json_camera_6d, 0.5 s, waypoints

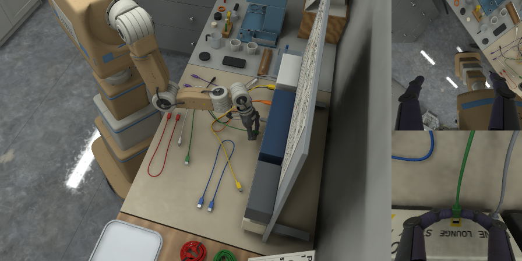R 248 13 1366, 39 60 70, 29 -80 53, 10, tips 0 -14 129, 0 12 130. L -190 -826 1333, 3 57 82, 57 66 -48, 126, tips 0 75 146, 0 -74 147. Base. Camera 1177, -3 -57 -82
{"right": {"position": [0.248, 0.013, 1.366], "rotation": [-0.874, 0.005, 0.485, 0.289, -0.797, 0.530], "gripper": 0.010, "thumb": [0.000, -0.014, 0.129], "index": [0.000, 0.012, 0.130]}, "left": {"position": [-0.190, -0.826, 1.333], "rotation": [0.818, -0.484, 0.311, 0.575, 0.664, -0.478], "gripper": 0.126, "thumb": [0.000, 0.075, 0.146], "index": [0.000, -0.074, 0.147]}, "base": [0.000, 0.000, 0.000]}

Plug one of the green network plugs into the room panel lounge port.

{"right": {"position": [0.262, 0.016, 1.363], "rotation": [-0.874, 0.006, 0.486, 0.288, -0.799, 0.528], "gripper": 0.000, "thumb": [0.000, -0.007, 0.125], "index": [0.000, 0.000, 0.122]}, "left": {"position": [-0.190, -0.826, 1.333], "rotation": [0.818, -0.485, 0.310, 0.575, 0.663, -0.479], "gripper": 0.126, "thumb": [0.000, 0.075, 0.146], "index": [0.000, -0.074, 0.147]}, "base": [0.000, 0.000, 0.001]}
